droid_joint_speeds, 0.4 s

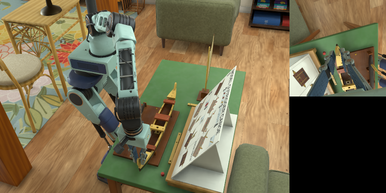R joints 43 64 -27 52 29 75 23, 414 -510 132, -1 12 -99, -100 0 1, 18. Torso joints 336. Base. Camera 720 -1133 1001, -30 71 -64, 94 35 -6

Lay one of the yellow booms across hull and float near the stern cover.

[0.00, -0.07, 0.00, -0.11, -0.05, 0.16, -0.04, 0.87, 0.000, 0.000, 0.000, 0.000]
